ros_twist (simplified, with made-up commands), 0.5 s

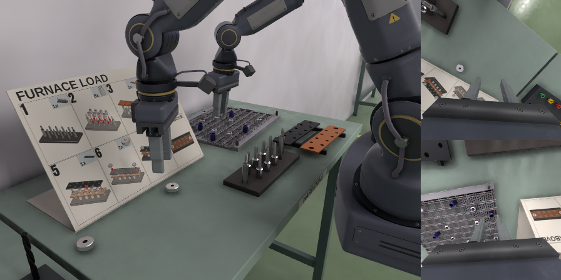R 562 -115 112, 10 -1 -99, 9 100 0, 25. L 459 291 146, 0 0 -100, -40 92 0, 44. Base. Camera 100 716 418, 47 -79 -39, -86 -51 -1

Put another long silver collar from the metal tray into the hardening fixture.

right_twist: {linear: {x: 0.223, y: -0.080, z: -0.024}, angular: {x: 0.00, y: -0.14, z: 0.00}}
right_gripper: {position: 0.025}
left_twist: {linear: {x: 0.000, y: 0.000, z: 0.000}, angular: {x: 0.00, y: 0.00, z: 0.00}}
left_gripper: {position: 0.044}
cmd_vel: {linear: {x: 0.000, y: 0.000}, angular: {z: 0.000}}
